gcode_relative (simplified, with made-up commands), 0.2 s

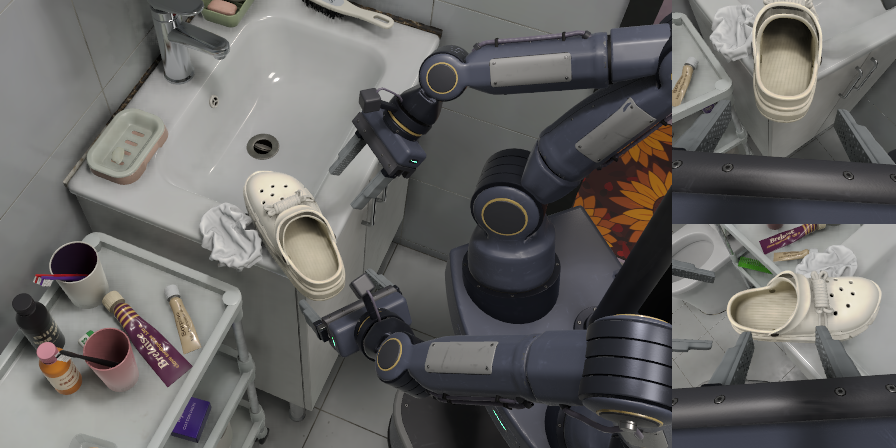R 297 -287 963, 66 8 -75, 11 -99 0, 60. L 362 -158 887, 10 -83 -55, -99 -12 0, 101. Camera 578 364 1957, -20 -50 -84, -93 36 1

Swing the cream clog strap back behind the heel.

T1 G91 G1 X11.9 Y1.3 Z-29.6 A-0.2 B-0.4 C0.5 S59.9
T2 G91 G1 X2.4 Y-22.0 Z-15.2 A-0.3 B-0.4 C0.4 S101.0
